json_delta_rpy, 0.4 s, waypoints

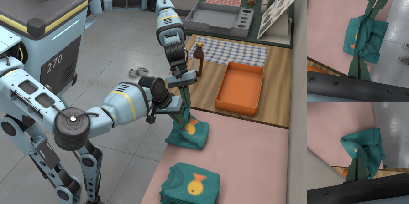R 558 22 911, 40 35 -85, -91 15 -37, 3. L 554 142 909, 38 -28 -88, -93 -8 -37, 3. Base. Camera 795 -902 1703, -28 75 -60, 94 35 0

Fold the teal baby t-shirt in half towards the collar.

{"right": {"position": {"x": 3.4, "y": 0.1, "z": -1.7}, "rotation": {"roll": 0.0, "pitch": 0.2, "yaw": 0.0}, "grip": 0.02}, "left": {"position": {"x": 3.7, "y": 0.1, "z": -1.6}, "rotation": {"roll": 0.0, "pitch": 0.2, "yaw": 0.0}, "grip": 0.00}, "base": {"forward": 3.3, "left": 0.0, "turn_left": 0.0}}
